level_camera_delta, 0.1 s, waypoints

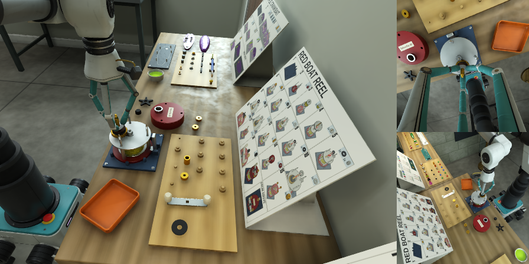R -188 426 480, 0 100 0, -80 0 -60, 16, tips 0 -14 198, 12 8 198, -13 7 199. Base. Camera 530, 4 68 73, 100 -6 0

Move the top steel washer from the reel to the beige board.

R500494500500500500485t500507498i491495497m510495497 B500500500
